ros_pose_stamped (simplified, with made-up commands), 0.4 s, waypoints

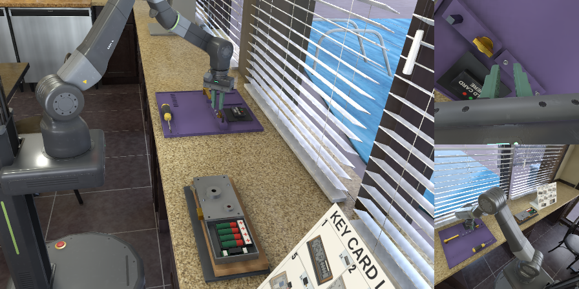R 609 159 930, 0 0 -100, -79 62 0, 20. Base. Camera 261 -1140 1544, 23 83 -51, 97 -24 5
pose: {position: {x: 0.6091, y: 0.1589, z: 0.9295}, orientation: {x: 0.438, y: -0.899, z: 0.000, w: 0.002}}
gripper: {position: 0.0198}
base: {forward: 0.0000, left: 0.0000, turn_left: 0.000}

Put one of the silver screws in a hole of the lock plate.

pose: {position: {x: 0.6101, y: 0.1579, z: 0.9007}, orientation: {x: 0.438, y: -0.899, z: 0.000, w: 0.002}}
base: {forward: -0.0001, left: 0.0000, turn_left: 0.000}
